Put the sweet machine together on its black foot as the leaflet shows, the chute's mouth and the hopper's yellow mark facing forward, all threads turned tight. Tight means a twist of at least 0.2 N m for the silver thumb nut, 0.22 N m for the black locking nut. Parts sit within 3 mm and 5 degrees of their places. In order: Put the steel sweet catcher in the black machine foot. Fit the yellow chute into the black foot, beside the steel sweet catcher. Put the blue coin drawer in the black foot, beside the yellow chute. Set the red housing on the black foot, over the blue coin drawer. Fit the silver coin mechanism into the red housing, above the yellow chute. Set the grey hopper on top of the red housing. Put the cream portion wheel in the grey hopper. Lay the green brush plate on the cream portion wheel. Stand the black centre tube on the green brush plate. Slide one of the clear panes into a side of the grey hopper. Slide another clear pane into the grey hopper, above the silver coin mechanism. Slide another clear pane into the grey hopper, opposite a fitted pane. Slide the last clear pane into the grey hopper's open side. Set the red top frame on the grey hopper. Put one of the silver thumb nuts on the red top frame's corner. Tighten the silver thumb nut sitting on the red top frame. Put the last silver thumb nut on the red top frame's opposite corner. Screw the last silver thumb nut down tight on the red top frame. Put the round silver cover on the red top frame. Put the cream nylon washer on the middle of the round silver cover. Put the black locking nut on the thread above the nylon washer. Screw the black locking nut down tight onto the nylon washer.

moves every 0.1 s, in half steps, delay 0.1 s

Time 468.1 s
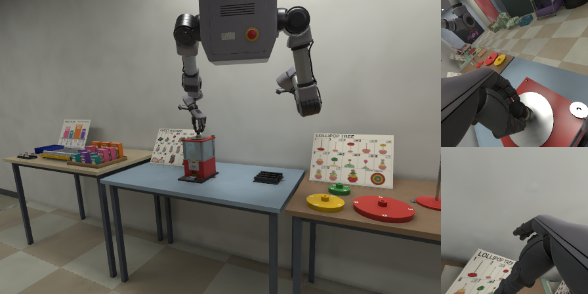C511 R622523637539592500572470562096t515488623i526605624m505606625r484606622l460602603e597516545 L461556667500600500428500569031t515477624i522431625m505431625r488457556l472460551e460487612

L500502500502402500500t501500500i500499500m500499500
L500502498502388500500t501501500i500498500m500498500
L502500498502388498500t500504500i501494500m500495500r500501502l500501502
L502500500503386496500i500495500m500494500r500501505l500501504
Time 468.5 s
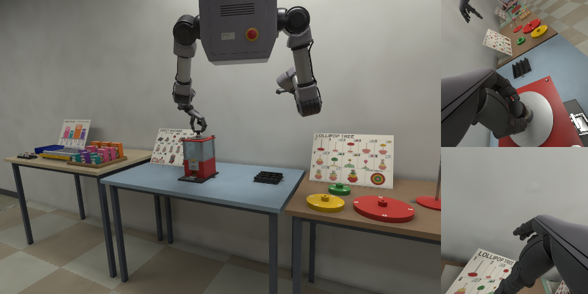C511 R622523637539592500572470562096t515488623i526605624m505606625r484606622l460602603e597516545 L461556667498600500400498500035t516478624i523428625m505428625r488457556l472460551e448503591

L500500500503386496500i500497500m500497500r500501505l500501504
L502500500502386498500r500501505l500501505
L502500502502388498500r500501505l500501504
L502500502504388499500r500501504l500501504
